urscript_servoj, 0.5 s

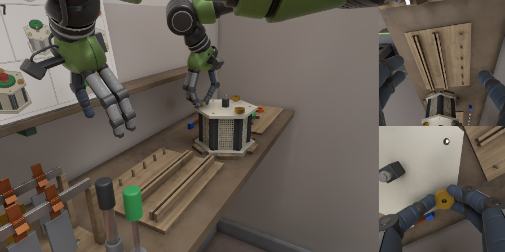R joints -36 31 45 -21 -108 -34, 506 45 140, 2 3 -100, 35 93 3, 14, tips 0 -15 144, 12 15 146, -12 17 146. L joints 36 4 94 35 -76 138, 475 402 202, -3 -21 -98, 99 -14 0, 99, tips 0 59 146, 12 -58 147, -12 -57 147. Torso joints 842. Base. Camera 102 666 351, 55 -75 -36, -81 -58 -3
servoj([-0.6290, 0.5447, 0.7896, -0.3689, -1.8888, -0.5916]) # right
rq_move(226) # right
set_thumb([0.000, -0.015, 0.144]) # right
set_index([0.012, 0.015, 0.146]) # right
set_middle([-0.012, 0.017, 0.146]) # right
servoj([0.6222, 0.0630, 1.6439, 0.6183, -1.3205, 2.4156]) # left
rq_move(54) # left
set_thumb([0.000, 0.059, 0.146]) # left
set_index([0.012, -0.058, 0.147]) # left
set_middle([-0.012, -0.057, 0.147]) # left
set_torso([0.842])
set_base([0.000, 0.000, 0.0000])

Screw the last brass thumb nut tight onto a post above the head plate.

servoj([-0.4923, 0.5525, 0.7767, 0.3644, -1.8927, 0.5921]) # right
rq_move(254) # right
set_thumb([0.000, 0.010, 0.131]) # right
set_index([0.012, -0.006, 0.137]) # right
set_middle([-0.012, -0.005, 0.136]) # right
servoj([0.6216, 0.0609, 1.6480, 0.6177, -1.3213, 2.4170]) # left
rq_move(53) # left
set_middle([-0.012, -0.058, 0.147]) # left
set_base([0.000, 0.000, -0.0001])
